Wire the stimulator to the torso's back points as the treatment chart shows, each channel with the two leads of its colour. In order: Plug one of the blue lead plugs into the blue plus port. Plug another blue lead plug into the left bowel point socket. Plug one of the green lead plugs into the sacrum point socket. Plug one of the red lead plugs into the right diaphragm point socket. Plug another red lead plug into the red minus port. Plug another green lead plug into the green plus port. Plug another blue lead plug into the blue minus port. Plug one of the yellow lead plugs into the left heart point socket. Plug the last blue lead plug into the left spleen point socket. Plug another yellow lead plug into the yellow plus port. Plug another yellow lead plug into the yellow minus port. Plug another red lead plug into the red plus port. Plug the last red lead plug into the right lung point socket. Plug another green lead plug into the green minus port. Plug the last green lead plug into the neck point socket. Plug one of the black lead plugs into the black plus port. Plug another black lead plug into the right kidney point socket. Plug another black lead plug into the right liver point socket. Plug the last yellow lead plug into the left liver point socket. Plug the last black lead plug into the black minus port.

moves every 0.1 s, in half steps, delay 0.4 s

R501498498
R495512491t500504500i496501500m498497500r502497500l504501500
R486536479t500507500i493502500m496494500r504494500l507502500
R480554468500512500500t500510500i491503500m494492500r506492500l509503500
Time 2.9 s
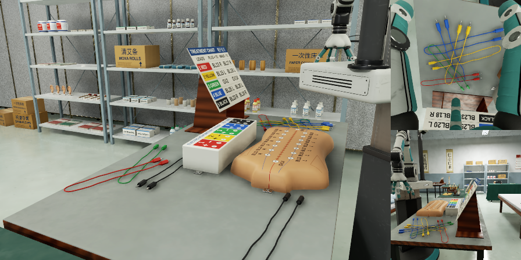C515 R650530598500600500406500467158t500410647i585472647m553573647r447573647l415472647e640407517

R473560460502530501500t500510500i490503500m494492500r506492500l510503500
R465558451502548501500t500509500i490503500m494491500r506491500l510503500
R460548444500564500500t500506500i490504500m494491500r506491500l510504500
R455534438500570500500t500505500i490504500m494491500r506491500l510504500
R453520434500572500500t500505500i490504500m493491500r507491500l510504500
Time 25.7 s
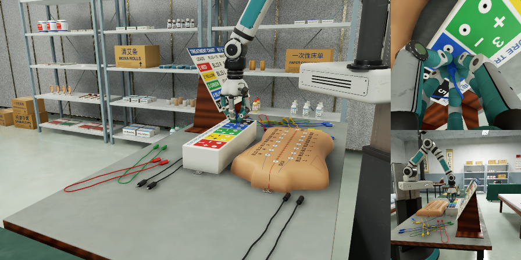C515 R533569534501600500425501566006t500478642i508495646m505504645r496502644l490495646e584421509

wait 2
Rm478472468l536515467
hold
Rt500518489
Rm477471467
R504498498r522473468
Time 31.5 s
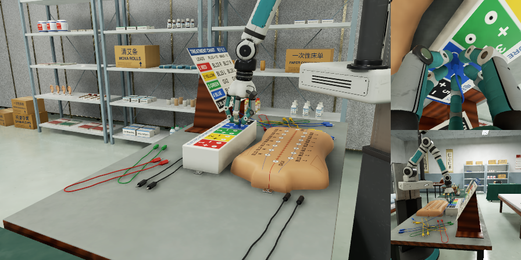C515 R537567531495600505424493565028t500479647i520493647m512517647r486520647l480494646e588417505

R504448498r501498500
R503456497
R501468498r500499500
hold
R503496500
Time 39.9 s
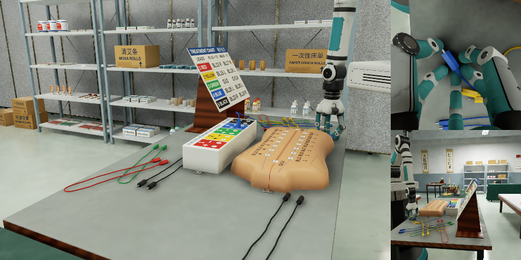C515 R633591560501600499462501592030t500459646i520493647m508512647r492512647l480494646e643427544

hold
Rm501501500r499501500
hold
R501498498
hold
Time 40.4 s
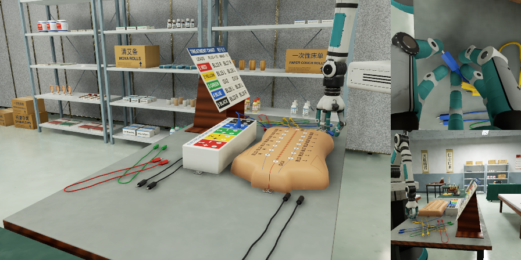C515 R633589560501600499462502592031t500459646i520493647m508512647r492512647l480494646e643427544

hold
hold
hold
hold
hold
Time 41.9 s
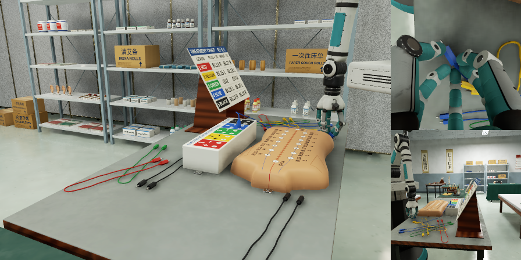C515 R633589560501600499462501592023t500466646i513495647m509509648r492509648l486495647e643426543

Rt500505500i500500499
Rt500505500
Rt500505500
Rt500505500
Rt500505500
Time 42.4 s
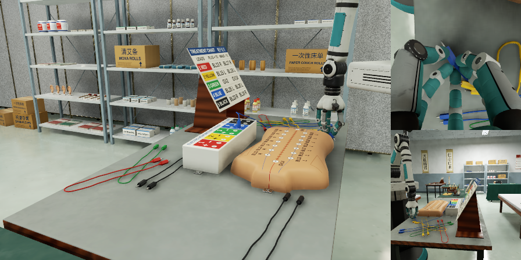C515 R633589560501600499462502592019t500474646i513496647m509510647r492510648l488496647e643426543

Rt500505500
Rt500505500
Rt500505500
Rt500506497i490503495m492491494r508490494l510504495
Rt500507496i488504494m491489493r509489493l512504494
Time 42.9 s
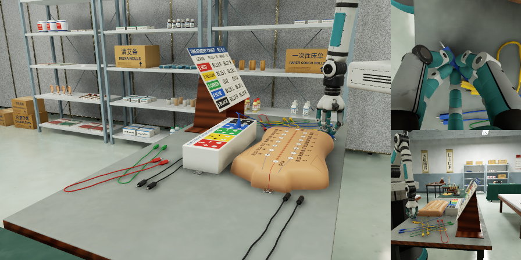C515 R633589560501600499462502592014t500481647i513496647m509510647r492510648l488495647e643426543

Rt500507496r509488492l511504494
R503498497t500504498i493503496m493492495r507491494l507503496
R503496497
R503492497
R503488500
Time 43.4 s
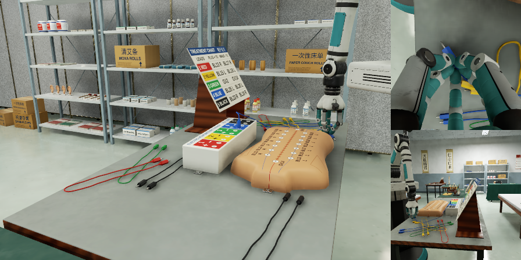C515 R633589560501600499462502592009t500485645i509496646m508509647r493509647l491496646e643426543

R503486500
R501480498i494503497
R501472498t500501501i503500501m499500500r502500499l498501501
R500456497502500501500t500502501
R497438495t500503501
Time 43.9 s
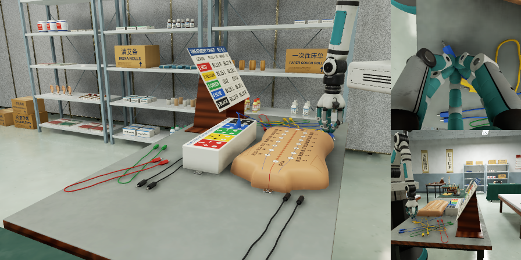C515 R634587560501600499462502592008t500486645i508496645m507508647r493508647l491496646e644424542

R494414492502500501500t500505500m498499499
R489396491502502501500t500506500
R487386487500508500500t500506500
R478388480500516500500t500508496i492503496m492491494r508490494l509503495
R454404465500524500500t500508495i491503496m491490494l510503495
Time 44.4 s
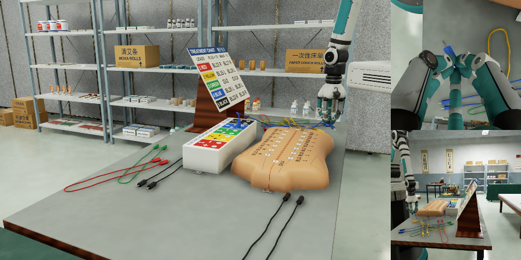C515 R632572559500600500462500592010t500487647i511496646m508510648r492510648l489496647e650414529

R432430447497530500500i491503496m492489494r508489494l510503495
R415464436497532500500
R406494431499532502500
R411528435499530502500t500501499i498501500m498498498r502498498l503501500
R427556444497530500500i495502501l505502502
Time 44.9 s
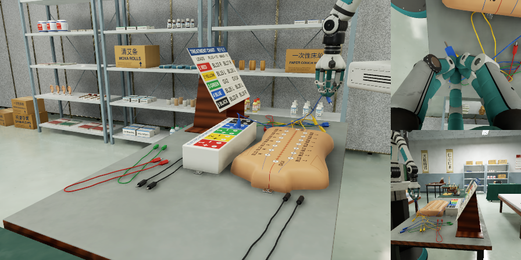C515 R622545551500600501478499598006t500490647i509497646m507509648r493509648l491497646e662402503

R454574465499530502500i494502502l506502502
R480578484499528502500i492503501m497497498l508503500
R497564495499522502500t500508495i486504493m492490493r508490493l513504492
R501546498500514503500i489504490
R503522500500506503500t500508496i490503491
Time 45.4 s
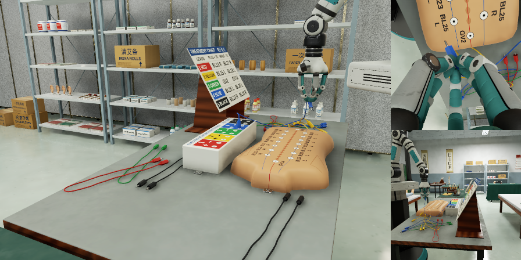C515 R601554536501600501507499600009t500487648i509497649m508510648r492510648l491497650e647406506

hold
Rm493491494
hold
hold
hold
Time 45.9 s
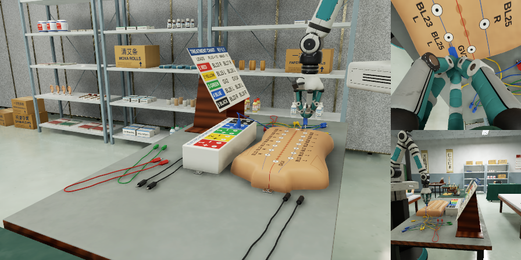C515 R600565535500600500518500598007t500489647i506499647m507509648r493509648l493498649e639411511

Rr507491494
hold
hold
hold
R500506497
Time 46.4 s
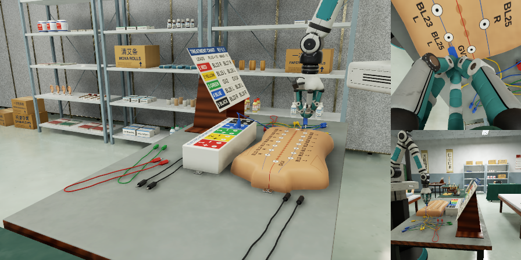C515 R600565535500600500518500598007t500489647i506499647m507509648r493509648l493498649e639411511

R499514494
R498514496
R498510496
R501506498
R503506500
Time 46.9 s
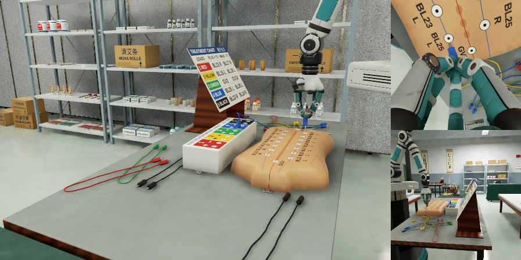C515 R600567535500600500518500598007t500489647i506499647m507509648r493509648l493498649e637412512

R504506501
R504506501
R503504497i492502495
R501504493
R500500487l510503494
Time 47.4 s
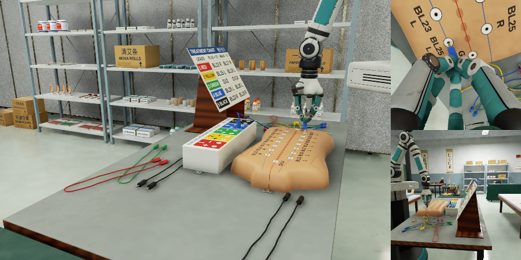C515 R600569535500600500518500598007t500489647i506499647m507509648r493509648l493498649e635413513

R500498482
R500498477
R500500474
R500502474
R500504477
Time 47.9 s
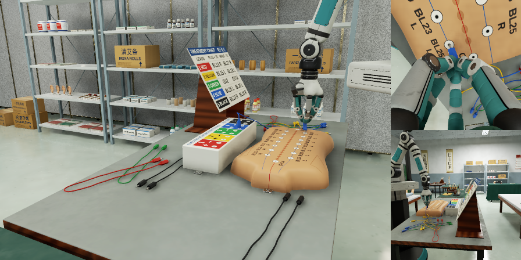C515 R599569532500600501518500598007t500489647i505500646m508509648r493509648l494499648e635413512

R501510486
R501516496
R501518498
R503520500
hold
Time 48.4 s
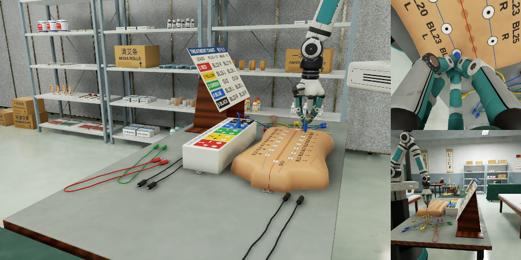C515 R598569527500600501518499598007t500489647i505499646m508509648r493509648l494498648e634413509

Rt500508496i492502495m492492494r509491494l511503494
Rt500509495i491502494m491492493r510490493l512503493
Rt500510495i490503494m490491493r510489492l514504492
Rt500511494i489503493m490490492r511489491l515504491
Rt500512493i487504492m489489491r512488490l516504490
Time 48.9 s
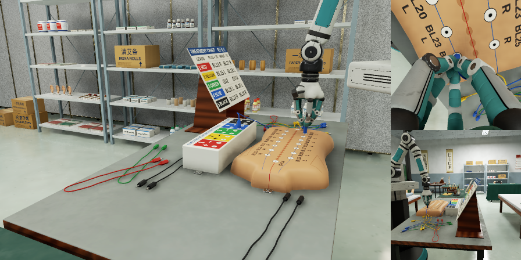C515 R598571528500600501518499598006t500489647i505499646m508507647r492507647l494499648e632414510

Ri486504491m488488490r512487489l517505489
Rt500513492i485504490m488487489r513486488l518505488
Rt500514492i485505489m487486489r514485488l519506487
Rt500515491i484505488m486485488r515484487l520506486
Rt500516491i483506488m486484487r515483486l521507486
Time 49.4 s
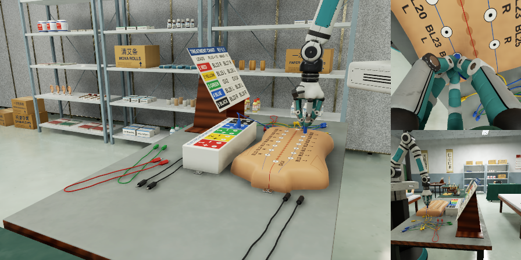C515 R598571528500600501518500598005t500489647i504499645m507507646r492507647l495499648e632414510

Rt500512493i488504491m488488490r512487489l516505489
R503508500t500502496i501500497m496498495r505498495l502500495
R503506500t500493499i513495501m503508499r498507499l489496498
R503502500t500491500i516495502m504510500r496510500l485495500
R503480500i516495504m505511502r496511501l486495501
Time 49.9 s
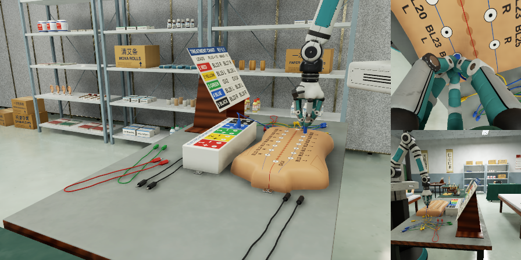C515 R598571528500600501518500598005t500489647i503499645m508506647r492507647l495499648e632414510

R503450500i509497502m503506501l492497501
R501422511500508500500r498502501l497499500
R498406532500518500500
R490422566500526500500r500499500
R482454599500532500500
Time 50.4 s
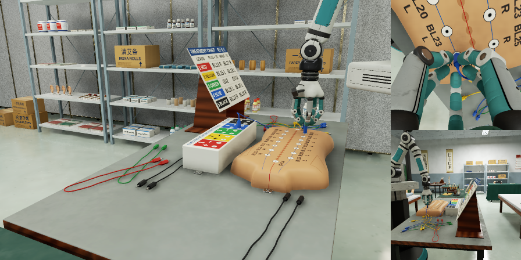C515 R598565528500600500519500598026t500480647i520494647m512517646r488518646l481494646e636411508

R477480620498536499500
R476494628498538499500
R479498627501538498500
R479498624503538500500
R479500624503536500500
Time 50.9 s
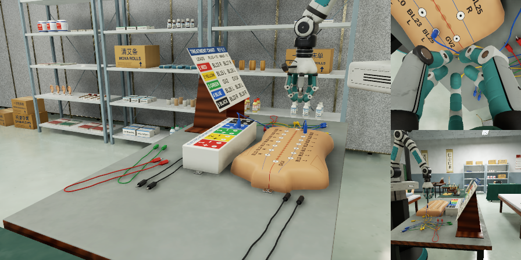C515 R594550548500600499542501591026t500479647i520493646m512517646r488517647l480493646e645408510

R477504626502536501500
R478518622504536498500
R480540613508538494500
R481568596509538489500m500499500
R484590580509536489500
